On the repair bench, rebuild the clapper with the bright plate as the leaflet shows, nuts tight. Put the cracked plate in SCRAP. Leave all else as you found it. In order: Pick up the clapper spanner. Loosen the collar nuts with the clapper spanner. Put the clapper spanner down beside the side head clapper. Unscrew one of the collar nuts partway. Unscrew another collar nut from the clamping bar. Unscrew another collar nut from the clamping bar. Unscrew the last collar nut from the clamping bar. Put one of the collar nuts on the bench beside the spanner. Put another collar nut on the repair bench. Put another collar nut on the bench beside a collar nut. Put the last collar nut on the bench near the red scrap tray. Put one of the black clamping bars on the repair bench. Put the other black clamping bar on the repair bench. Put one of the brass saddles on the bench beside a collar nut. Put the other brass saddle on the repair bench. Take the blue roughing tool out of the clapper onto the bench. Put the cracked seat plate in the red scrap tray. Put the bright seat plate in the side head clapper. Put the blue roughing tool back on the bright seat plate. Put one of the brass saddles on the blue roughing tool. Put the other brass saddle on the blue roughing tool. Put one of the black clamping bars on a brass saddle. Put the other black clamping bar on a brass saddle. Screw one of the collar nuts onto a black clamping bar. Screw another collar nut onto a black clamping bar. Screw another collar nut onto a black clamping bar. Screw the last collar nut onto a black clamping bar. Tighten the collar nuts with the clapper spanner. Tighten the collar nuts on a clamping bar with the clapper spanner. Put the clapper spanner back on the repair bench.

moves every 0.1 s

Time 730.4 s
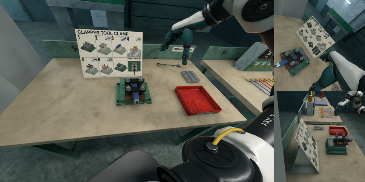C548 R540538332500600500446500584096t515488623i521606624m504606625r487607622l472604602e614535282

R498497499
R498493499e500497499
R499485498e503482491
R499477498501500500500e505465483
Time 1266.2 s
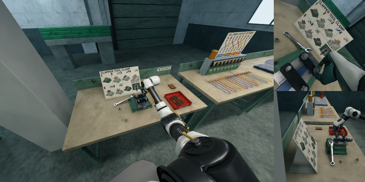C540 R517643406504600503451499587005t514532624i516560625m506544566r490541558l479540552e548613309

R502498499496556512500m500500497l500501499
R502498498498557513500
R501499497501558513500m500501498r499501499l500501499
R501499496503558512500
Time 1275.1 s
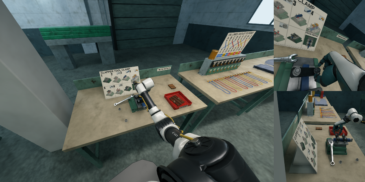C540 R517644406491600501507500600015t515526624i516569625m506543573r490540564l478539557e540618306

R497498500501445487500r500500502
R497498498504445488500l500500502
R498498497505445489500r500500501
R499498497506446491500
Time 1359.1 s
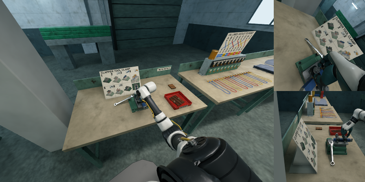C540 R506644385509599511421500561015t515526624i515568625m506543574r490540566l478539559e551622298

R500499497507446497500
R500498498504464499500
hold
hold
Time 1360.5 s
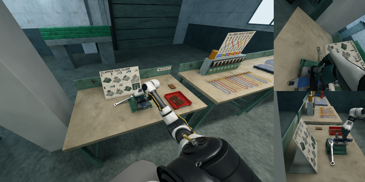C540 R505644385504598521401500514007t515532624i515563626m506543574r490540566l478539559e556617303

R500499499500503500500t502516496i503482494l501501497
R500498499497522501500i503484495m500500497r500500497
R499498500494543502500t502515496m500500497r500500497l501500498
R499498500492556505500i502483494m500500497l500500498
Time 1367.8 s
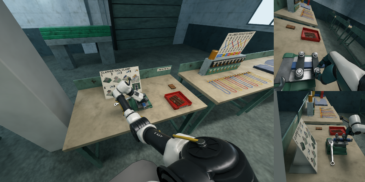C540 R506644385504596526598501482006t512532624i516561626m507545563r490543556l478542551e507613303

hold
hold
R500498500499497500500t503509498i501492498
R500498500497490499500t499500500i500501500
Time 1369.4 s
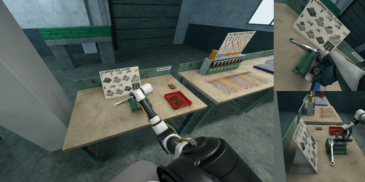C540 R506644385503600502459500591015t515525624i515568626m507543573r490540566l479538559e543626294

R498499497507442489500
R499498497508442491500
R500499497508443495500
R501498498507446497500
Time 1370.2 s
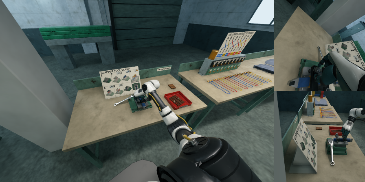C540 R505644385504598521401501514015t515525624i515568626m507543574r490540566l478539559e556617303

hold
hold
Rt500505500i500493500
hold
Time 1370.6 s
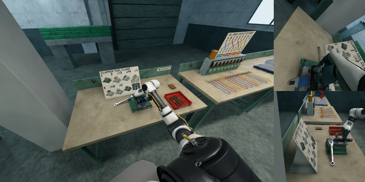C540 R506644385504598522401501514011t515528624i515565626m507543574r490540566l478539559e556617303

Rt500505500i501492500
Rt500504500i500498499
Rt500504500
Rt500502500i500499499
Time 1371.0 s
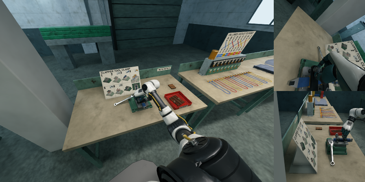C540 R506644385504598522401501514007t515532625i515564626m507543574r490540566l478539559e557617303

Rt501505499i502489498m499500499
Rt501510497i503482496m500500497r500500497l501501498
Rt501514495i503478493
Ri503480493m500500497r500500497l501501497
R500499499498511500500t501515495m500500497r500500497
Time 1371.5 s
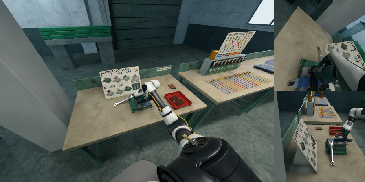C540 R505644385504598522401500514005t515532624i515561626m507543571r490540563l479540557e557617303

R500499500496531501500m500500497l500500498
R500499500493548503500m500500497r500500497l500500498
R500498500492555505500
R501499500492556507500t502515495m500500497r500501497l500501498
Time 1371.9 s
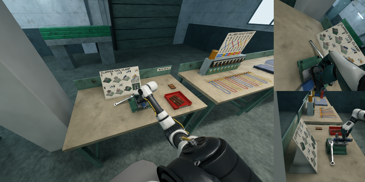C540 R506644385508599510422500563005t515532624i516561626m507544568r490540560l479540554e551622298

R501499500493556509500
R502499499495556511500m500500497r500501498l500501498
R502499499497556512500
R502499498499556512500i502483494m500501498r499501498l500501498
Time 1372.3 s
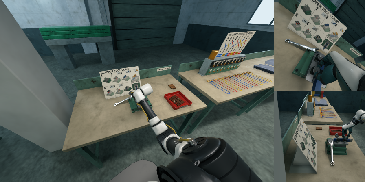C540 R506644385496600500486500599005t515532624i516561626m507544565r490541557l478541552e541626293

R501499497501556511500
R500499497503545508500
R500499498502524504500
hold
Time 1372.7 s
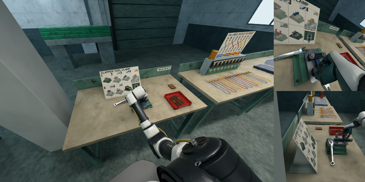C540 R506644385485599507543500590006t514532624i515560626m507545564r490542556l478542551e531628290

hold
Rt503513496i503486495m500500499r500501500
Rt502508498i501491498
Rt500503499i500497499
Rt499500500i499501500m500500501r500499500
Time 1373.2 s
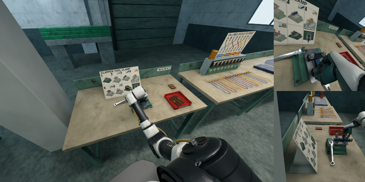C540 R506644385485599507544500590008t514530624i515561626m507545563r490542556l478542551e530628290

Rt500498500i500503500m500500501
Rt500496500i499505500
Rt501492499i500510499m500498503r500499504l500498504
Rt501494500i500507500m500498505l500499503
Rt500498500i500503500m500499507r500499507l501498506
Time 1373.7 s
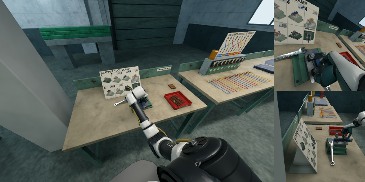C540 R506645385485599507544500590017t515524624i515568625m507543565r490541558l478541553e530628290

R499497498t500501500m500500506l501500503
R499491498m500500503r500500504l500500503
R499485499t500501500m499500502r500500502l500500502
R500481499m499500502r500500502
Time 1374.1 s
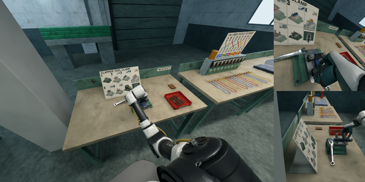C540 R506642385485599507544500590017t515524624i515570626m507543572r490540564l478540558e530627291

R500483499
R500489498m500501502l501500501
R499494499
hold
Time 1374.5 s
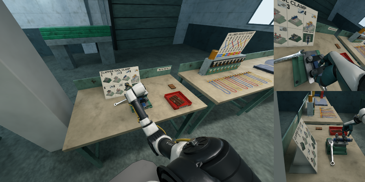C540 R506638385485599507544500590017t515524624i515570626m506543574r490540566l479540559e529627293

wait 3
R499498498
hold
hold
R499498499
hold
hold
Rt500499500i500501500m500500501
Rt500491502i501510502m499501512
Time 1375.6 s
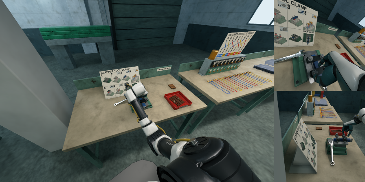C540 R506638385485599507544500590018t515524624i515571626m506543575r490540566l479540559e529626293

Rt500479502i501522501m498513533
Rt500470500i504529499m498544547
Rt500473497i508525497m499557536
Ri507514497m502543515
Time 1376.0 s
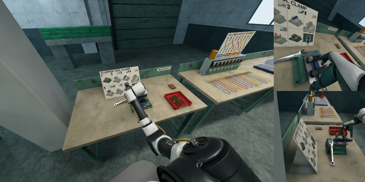C540 R506638385485599507544500590090t515492624i521603625m504591626r490540566l479540559e529626293

Rm503525501
hold
hold
R499490497t500511501i500489500m500488500
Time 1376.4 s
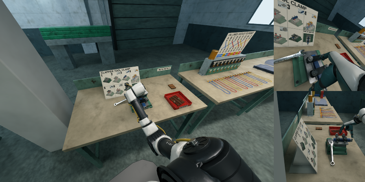C540 R506638385485599507544500590096t515488623i523604625m507606625r490540566l479540559e529626293

R498482496
R497476496t500514501i500489500m500488500
R498478497500500499500t500512500i500489500m500488500
R499485498t500512500i500488500m500488500
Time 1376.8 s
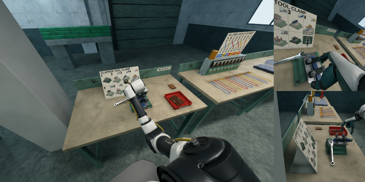C540 R505630384486599507544500590066t515506625i523586626m506588625r490540566l479540559e527625295

Rt500512500i500489500m500488500
Rt500511500i500489500m500488500
Rt500510500i500488500m500488500
Rt500509500i500488500m500488500
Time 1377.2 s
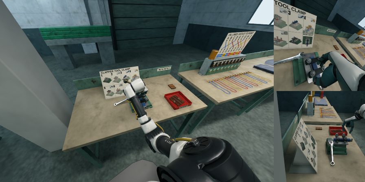C540 R505630384486599507544500590037t515519625i523571626m506572625r490540566l479540559e527625295

Rt500510500i500494500m500495500
Rt500503500i500496500m500495500 B499499504
Rt500504500 B498497515
Rt500503499i500497499m500498499 B497493529
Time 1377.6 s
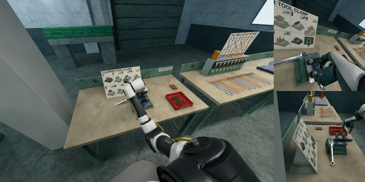C540 R505630384486599507544500590025t515526625i523566626m506566625r490540566l479540559e527625295

Rt501511497i500494498m500495498r500500498l500500499 B495490543
Rt500502500i501500500m500500501r500500501l500499501 B493486556
Ri500502501m500501501r500500501 B492484567
Ri500503501r500500501l500500501 B492482573
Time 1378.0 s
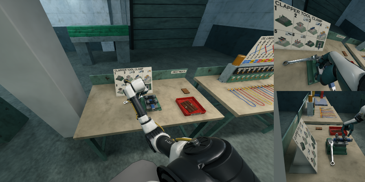C540 R506630384486599507544500590020t515530624i524564625m506565625r490540566l479539560e527625295

B491482577
B491482577
B492482574
B493483567
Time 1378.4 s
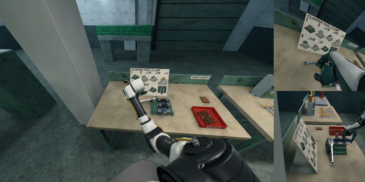C540 R505630384486599507544500590022t515529624i524565625m506565625r490540566l479539560e527625295

B493486560
B494489548
B496492534
B498495519
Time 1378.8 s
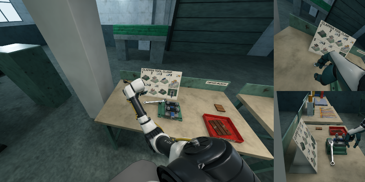C540 R505630384486599507544500590022t515529624i524565625m506565625r490540566l479539560e526625295

hold
hold
hold
hold
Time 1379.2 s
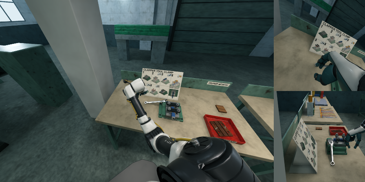C540 R505630384486599507544500590022t515529624i524565625m506565625r490540566l479539560e527625295

hold
R502501498499496497500
R503503497498492493500
R504507496496486487500
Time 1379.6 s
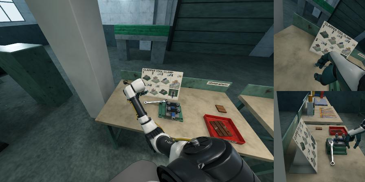C540 R506631384492600504537499593022t515529624i524565625m506565625r490540566l479539560e527625295

R506510495495482483500
R507512494494479481500
R509512495494479481500
R510512496493478482500
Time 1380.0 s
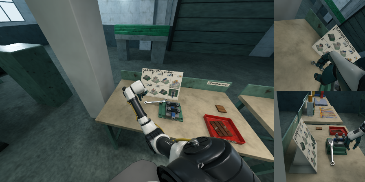C540 R510635382513599498514500599022t515529624i524565625m506565625r490540566l479539560e527625294

R511512496493478481500
R511511496493478481500
R511512497492478481500
R512511498492478482500
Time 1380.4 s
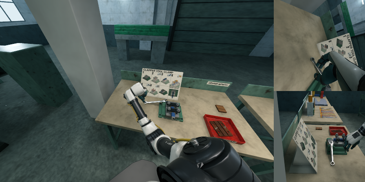C540 R516641381542590496482512598022t515529624i524565625m506565625r490540566l479539560e528626293

R512510498492478482500
R512509498492477482500
R512509498491477482500
R512509498491478482500
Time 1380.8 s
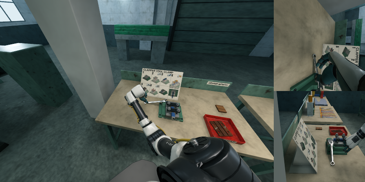C540 R522645382563577503458531586022t515529624i524565625m506565625r490540566l479539560e529626293

R511508499491479482500
R511508500491478482500
R511507501491478483500
R511507501491477483500
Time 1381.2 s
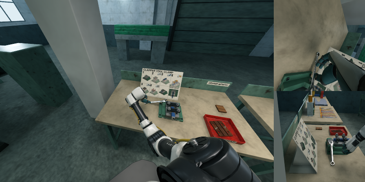C540 R527648383578561516446552566022t515529624i524565625m506565625r490540566l479539560e530627292

R510507501490477483500
R510507501489477483500
R510507501489478483500
R509506501490478483500
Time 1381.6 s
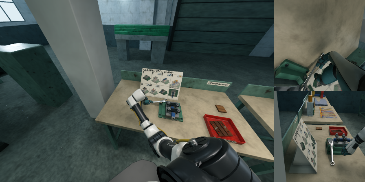C540 R531651384583546533444573539022t515529624i524565625m506565625r490540566l479539560e531628291

R508506502490478483500
R507506502489478484500
R507507503489478484500
R507507502488477484500
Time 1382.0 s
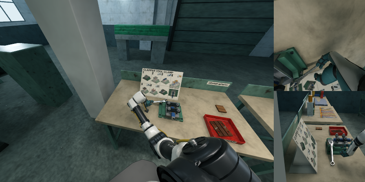C540 R534654387578533552454588512022t515529624i524565625m506565625r490540566l479539560e532628290

R507507503488477484500
R506507502488477484500
R505507503489478484500
R504507502488478484500
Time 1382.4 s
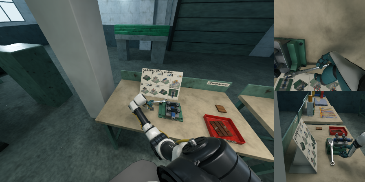C540 R536657389566527570475596486022t515529624i524565625m506565625r490540566l479539560e533629289

R504508502488478484500
R503508502488478485500
R503509502488479485500
R503509501487479486500
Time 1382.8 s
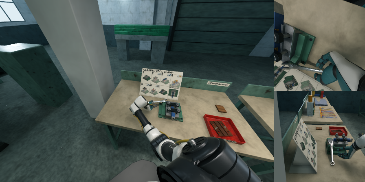C540 R537660390551527581499595469022t515529624i524565625m506565625r490540566l479539560e534629288

R502509501487479486500
R502507501490483489500
R501505500493488492500
R500501499496494495500
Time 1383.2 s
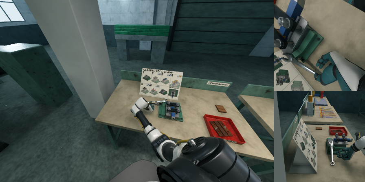C540 R537665391535533588524587458022t515529624i524565625m506565625r490540566l479539560e535630287

R499499499
hold
hold
R501500503
